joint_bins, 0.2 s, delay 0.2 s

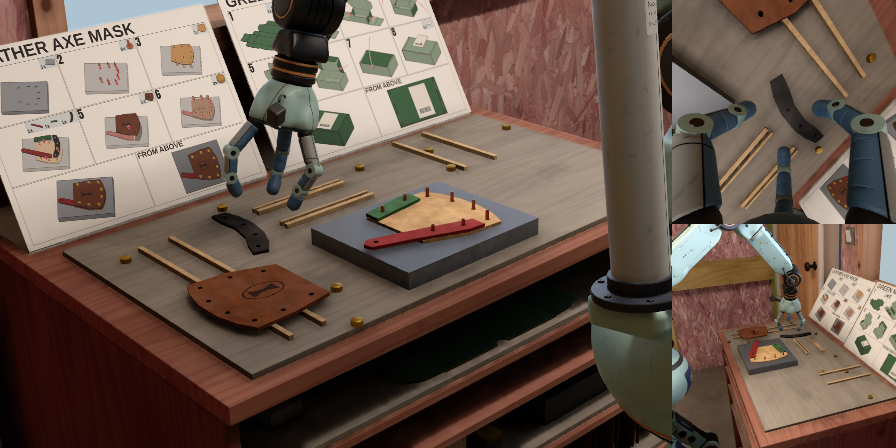R joints -11 37 95 27 37 -24, 513 181 76, 3 31 -95, 97 22 10, 72, tips 0 -44 146, 39 22 146, -39 22 146. Torso joints 260. Base. Camera -636 973 630, 72 -57 -40, -63 -77 -4

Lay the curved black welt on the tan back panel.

127 133 122 134 130 123 131 128 128 128 128 128 128 128 128 128 128 128 128 128
